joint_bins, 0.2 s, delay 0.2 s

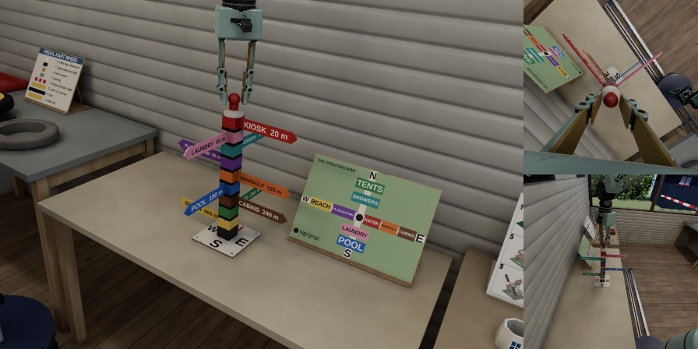R joints 53 37 84 0 59 -97, 545 -683 496, 0 0 -100, -69 72 0, 46. Torso joints 239. Camera -446 -1372 839, 78 45 -44, 53 -84 8

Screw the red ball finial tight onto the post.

128 128 128 128 128 67 66 128
